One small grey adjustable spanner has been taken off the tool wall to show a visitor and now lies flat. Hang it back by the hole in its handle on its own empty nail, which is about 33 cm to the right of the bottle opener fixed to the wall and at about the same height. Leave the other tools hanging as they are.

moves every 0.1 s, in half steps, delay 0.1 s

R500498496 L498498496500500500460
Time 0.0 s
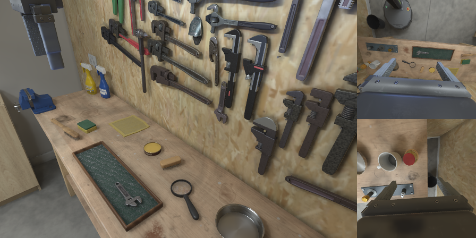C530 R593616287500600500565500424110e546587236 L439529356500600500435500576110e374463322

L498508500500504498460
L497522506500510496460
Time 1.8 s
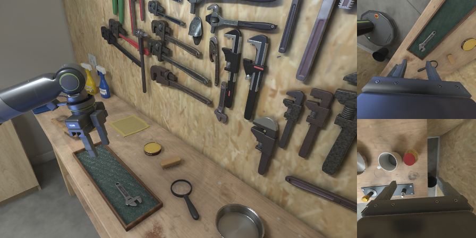C530 R593616287500600500565500424110e546587236 L445605381516599496530499595050e370567355

L515610531507538509500
L516610535507536511500
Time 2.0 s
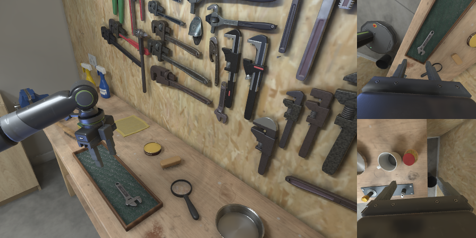C530 R593616287500600500565500424110e546587236 L447617385512599496544498590050e377580352

L516608537509536511500
L516602535511534513500
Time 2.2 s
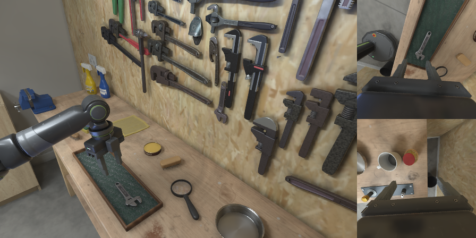C530 R593616287500600500565500424110e546587236 L448630389508600497556498583050e385589348

L513590529511530513500
L510570521509526511500
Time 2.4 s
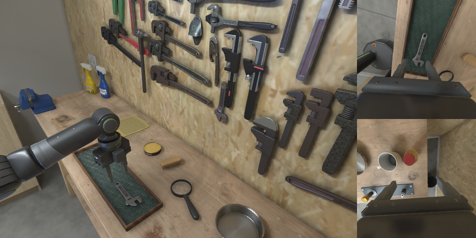C530 R593616287500600500565500424110e546587236 L450641393503600499566499575050e392596345

L507548513507520509500
L505526508507512505500
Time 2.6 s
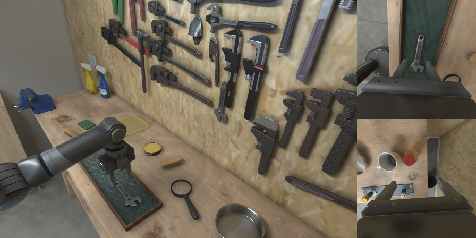C530 R593616287500600500565500424110e546587236 L451649395499600502573500568050e398599342

L502512502504506504500
L500502500
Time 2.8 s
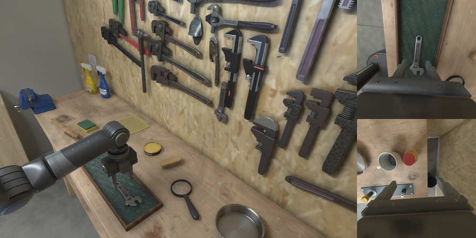C530 R593616287500600500565500424110e546587236 L452651395497600504576500566050e401601341

L500498498
hold
hold
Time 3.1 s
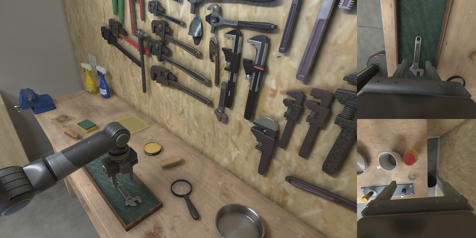C530 R593616287500600500565500424110e546587236 L452652396496600504576500565050e401601341

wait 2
L499496494
hold
L498496496
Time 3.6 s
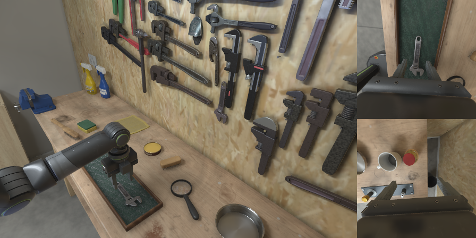C530 R593616287500600500565500424110e546587236 L452651395496600504576500565050e401601341

hold
hold
L502514498500500500483
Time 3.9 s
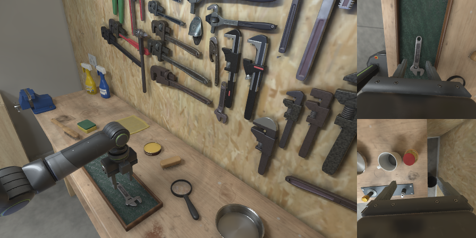C530 R593616287500600500565500424110e546587236 L451651395496600504576500565050e401601341

L502532498500502500500
L502544498
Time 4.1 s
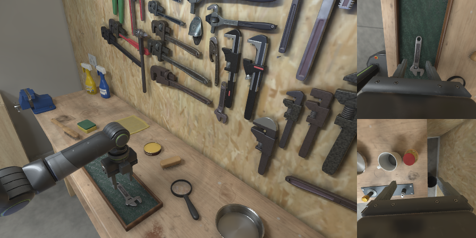C530 R593616287500600500565500424110e546587236 L451653395496600504576500565050e401601341

L502548498
L502540498
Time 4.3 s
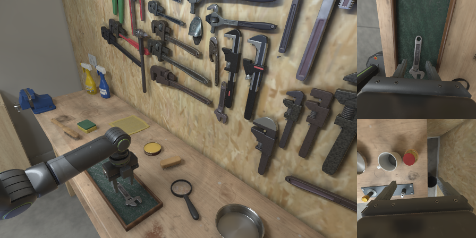C530 R593616287500600500565500424110e546587236 L452658396496600504576500565050e403603340

L500528498
L498516496
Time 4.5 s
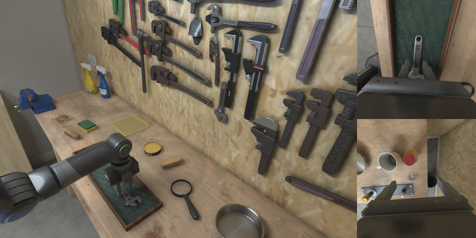C530 R593616287500600500565500424110e546587236 L452663396496600504576500565033e405604338

L500506496
L500502498
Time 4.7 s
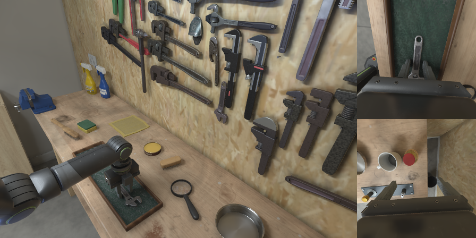C530 R593616287500600500565500424110e546587236 L452665396496600504576500565033e405604338

L500498498
hold
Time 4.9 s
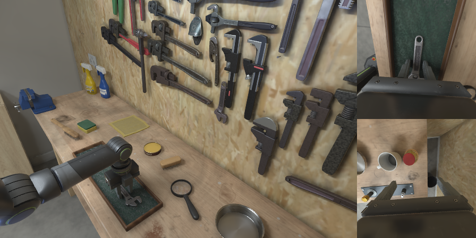C530 R593616287500600500565500424110e546587236 L452666396496600504576500565033e405604338

L500496496500502500467
hold
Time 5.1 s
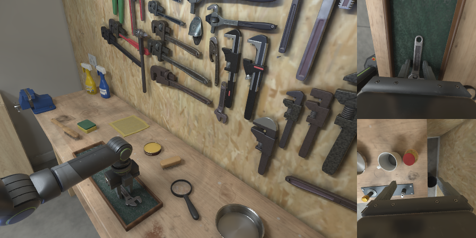C530 R593616287500600500565500424110e546587236 L452666396496600504576500565033e405604338

hold
L500498498
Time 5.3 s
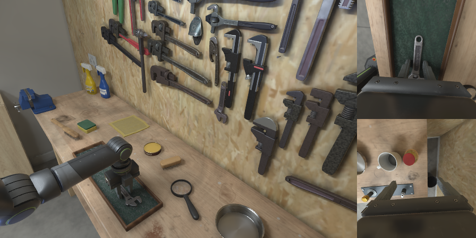C530 R593616287500600500565500424110e546587236 L452665395496600504577500564033e405604338

hold
hold
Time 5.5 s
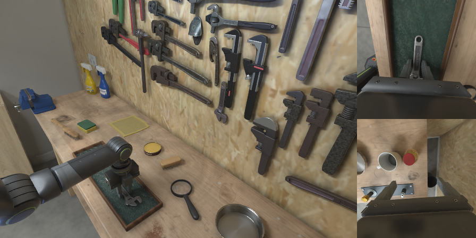C530 R593616287500600500565500424110e546587236 L452666396496600504577500564020e405604338

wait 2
L500496496
L500484496
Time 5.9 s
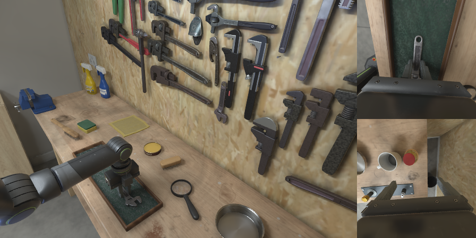C530 R593616287500600500565500424110e546587236 L452666396496600504577500564019e405604338

L500470498
L498452498
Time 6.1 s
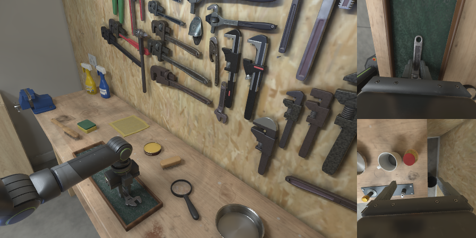C530 R593616287500600500565500424110e546587236 L452665395496600504577500564019e405604338

L500438496
L500444496
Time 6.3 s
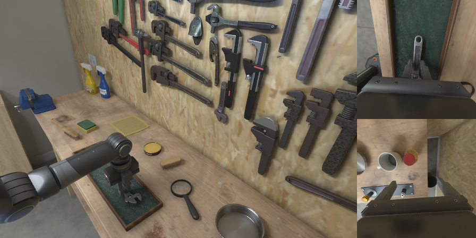C530 R593616287500600500565500424110e546587236 L452660396496600504577500564019e404603339

L500462498
L500480498
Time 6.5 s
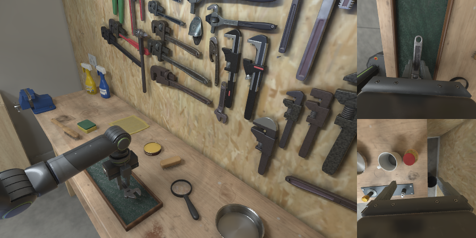C530 R593616287500600500565500424110e546587236 L452654395496600504577500564019e402602340

hold
hold
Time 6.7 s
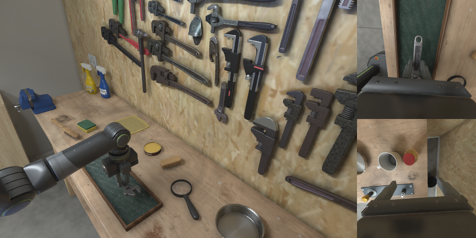C530 R593616287500600500565500424110e546587236 L452652396496600504577500564019e402601341

hold
L512484501508506497500
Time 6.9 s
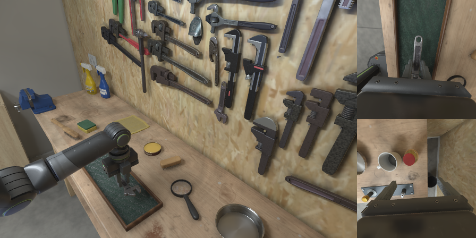C530 R593616287500600500565500424110e546587236 L452652396496600504577500564019e402601341

L529472505516512494500
L545456510523520494500
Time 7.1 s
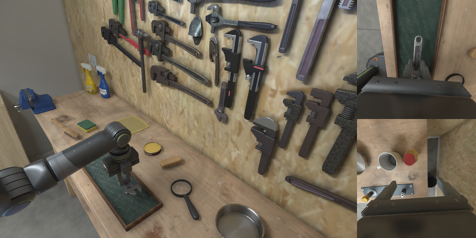C530 R593616287500600500565500424110e546587236 L454650396498600508579497562019e402601341

L562440514529528493500
L576424516537534490500
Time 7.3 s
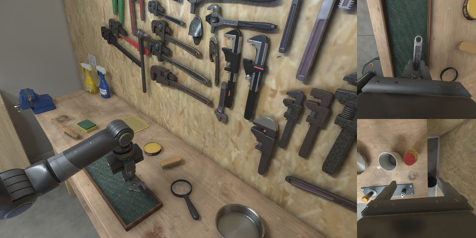C530 R593616287500600500565500424110e546587236 L459645398501598518584489554019e403602340

L584414518545536489500
L586410517547536489500
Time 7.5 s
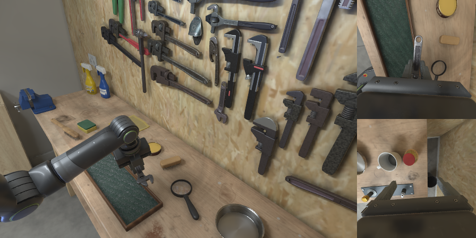C530 R593616287500600500565500424110e546587236 L468636400508594532589479539019e406603339

L590410515547536489500
L590410515549536489500
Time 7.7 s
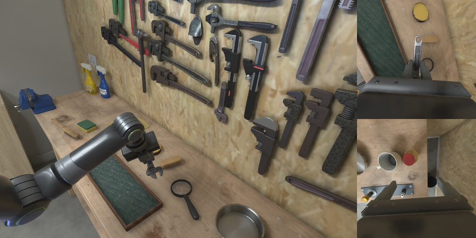C530 R593616287500600500565500424110e546587236 L478627403517587547593470522019e411604338

L590410513549536491500
L590408511549536491500
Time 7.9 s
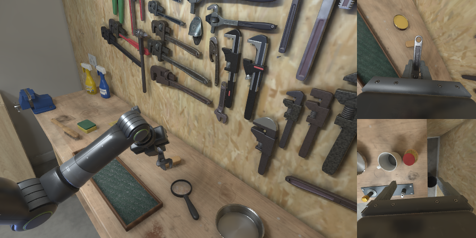C530 R593616287500600500565500424110e546587236 L488617405527576559593464503019e416606336

L587406509549534491500
L587404507551532491500
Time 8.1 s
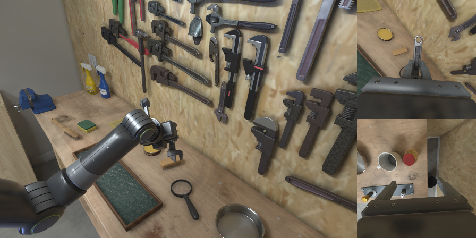C530 R593616287500600500565500424110e546587236 L498607406538563568591463483019e421606334

L587404505552532493500
L587404503550532493500
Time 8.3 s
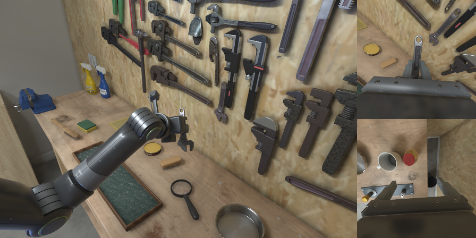C530 R593616287500600500565500424110e546587236 L508597407548548573587466465019e426606333

L587404501550530493500
L585406502550528495500
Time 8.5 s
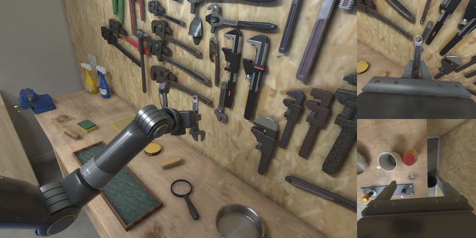C530 R593616287500600500565500424110e546587236 L518586408558532575581472449019e431605333

L582408500550526495500
L574418497544522494500
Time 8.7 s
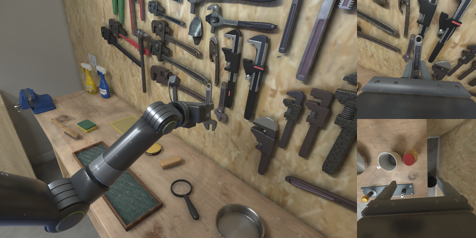C530 R593616287500600500565500424110e546587236 L528576409566517573575482437019e436603334

L560430496538516494500
L542448496528512495500
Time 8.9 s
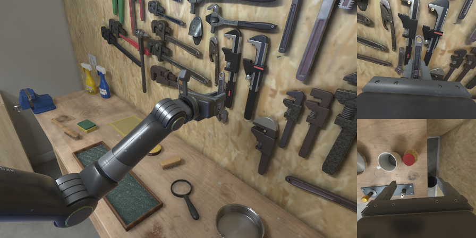C530 R593616287500600500565500424110e546587236 L536568409572504570570492429019e440601335

L526464497518508498500
L512480497510504499500
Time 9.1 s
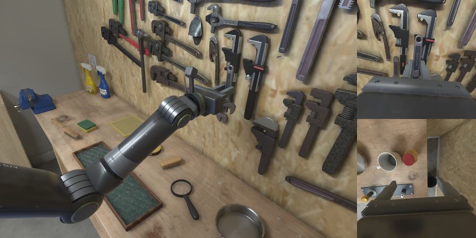C530 R593616287500600500565500424110e546587236 L540563408574497567567498426019e444599336

L504490498
L500494498502500498500
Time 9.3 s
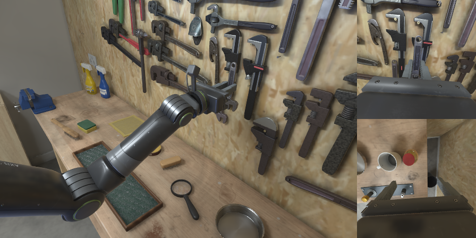C530 R593616287500600500565500424110e546587236 L541561408575495566566500425019e445598336

hold
L498498496
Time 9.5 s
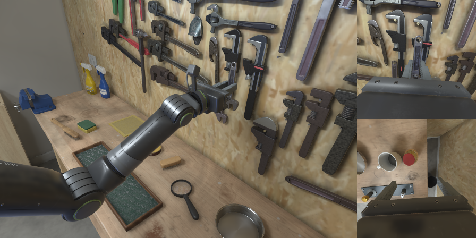C530 R593616287500600500565500424110e546587236 L542561409575494566566500425019e445597336

hold
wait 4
L496496498
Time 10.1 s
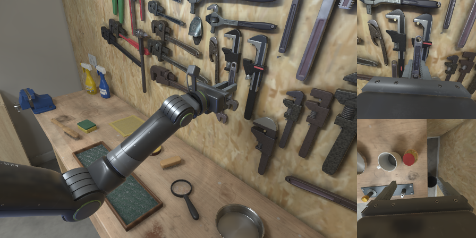C530 R593616287500600500565500424110e546587236 L542561408575494566566500425019e445598336

hold
hold
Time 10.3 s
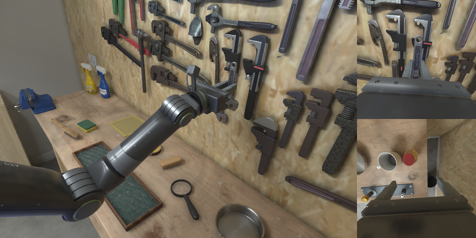C530 R593616287500600500565500424110e546587236 L541561409575494566566500425019e445597336

hold
L509492489
L522486480
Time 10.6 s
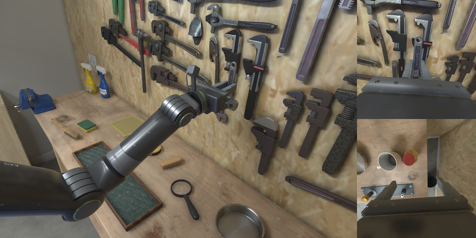C530 R593616287500600500565500424110e546587236 L541561409575494566566500425019e445597336

L538482474500500500500
L545480471
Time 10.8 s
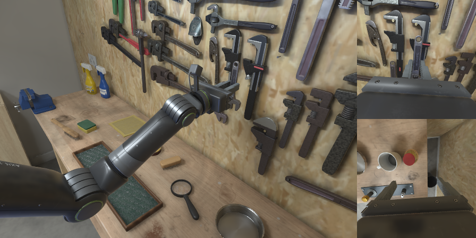C530 R593616287500600500565500424110e546587236 L544560407575494566566500425019e447597335

L551478471
L552480477
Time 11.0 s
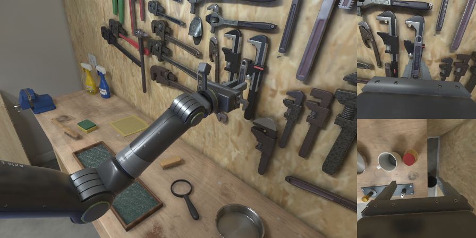C530 R593616287500600500565500424110e546587236 L549558404575494566566500425019e452595333

L553482485500502502500
L552484495
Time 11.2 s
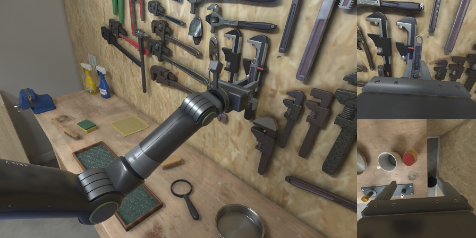C530 R593616287500600500565500424110e546587236 L555556402575494566566500425019e458593332

L543488504
L533494509
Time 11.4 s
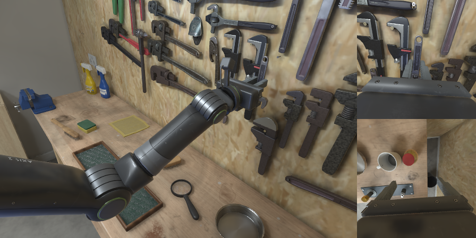C530 R593616287500600500565500424110e546587236 L562555401575495566566500425019e462589331

L521496508
L511496507
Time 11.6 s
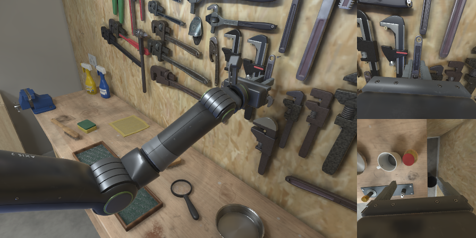C530 R593616287500600500565500424110e546587236 L566554403575495566566501425019e465586332

hold
L498496500
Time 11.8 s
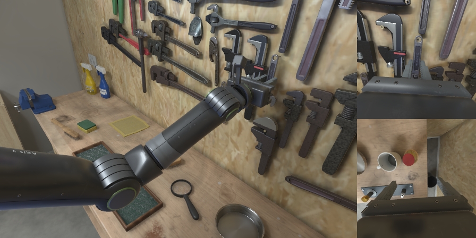C530 R593616287500600500565500424110e546587236 L568555404575495566566500425019e467584333

hold
hold
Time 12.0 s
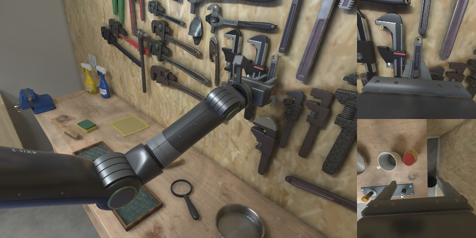C530 R593616287500600500565500424110e546587236 L568555404575495566566500425019e467584333

hold
L500496504
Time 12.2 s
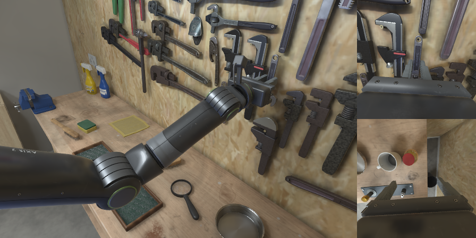C530 R593616287500600500565500424110e546587236 L568555404575495566566500425019e467584333

L505496510
L507496509
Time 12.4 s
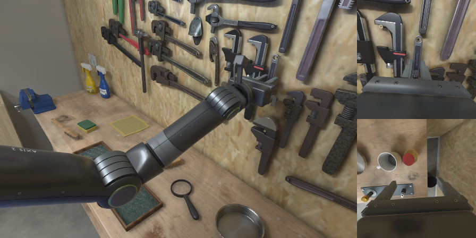C530 R593616287500600500565500424110e546587236 L569554405575495566566500425019e467583333

L507498507
L507496507
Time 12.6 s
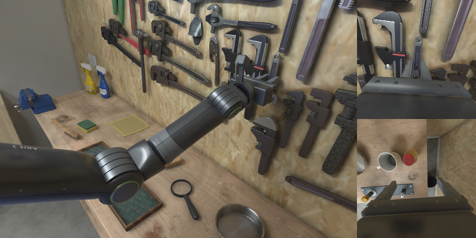C530 R593616287500600500565500424110e546587236 L570555406575495566566500425019e468581334

L507496507
L507496507
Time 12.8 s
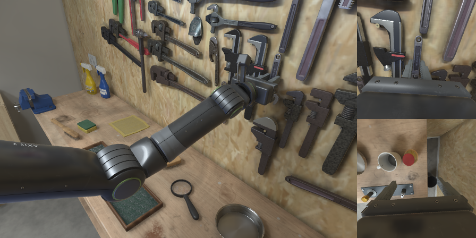C530 R593616287500600500565500424110e546587236 L571555407575495566566500425019e469580335

L505496506
L500498502
